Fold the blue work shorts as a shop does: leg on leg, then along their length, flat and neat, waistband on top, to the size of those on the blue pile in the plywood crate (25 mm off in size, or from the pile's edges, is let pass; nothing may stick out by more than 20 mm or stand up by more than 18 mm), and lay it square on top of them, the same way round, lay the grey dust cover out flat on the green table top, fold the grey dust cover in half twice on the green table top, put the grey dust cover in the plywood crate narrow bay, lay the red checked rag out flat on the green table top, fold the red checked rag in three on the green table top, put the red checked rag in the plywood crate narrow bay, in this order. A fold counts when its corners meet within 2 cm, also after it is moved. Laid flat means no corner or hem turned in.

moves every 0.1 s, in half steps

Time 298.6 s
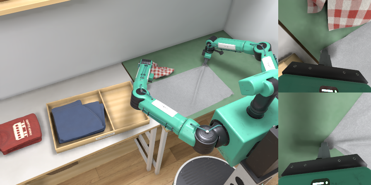C549 R642844619499600500467499406000e702756556 L518843559500600500594500467000e507767469

R502500504 L498500501
R502490504 L496492500
R503480501502500499519 L497482499502498499519
R501472497 L501474497e500482500
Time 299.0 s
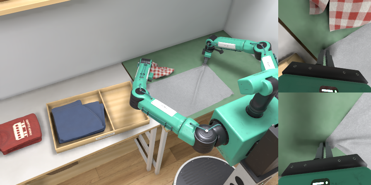C549 R642842621500600500467500406008e702755556 L518842559500600500594500467008e507766469

R501470493500500500527 L501472497500500500527e505486507
R500472494 L501474497e506490504
R500480496500500500507 L503484497500500500507
R500482496 L501486497
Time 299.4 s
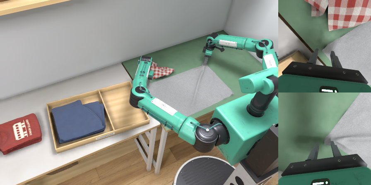C549 R642837620500600500467500405042e703751556 L518836559500600500594500467042e506763468

R501492493 L500494496
L501492497
hold
hold
hold
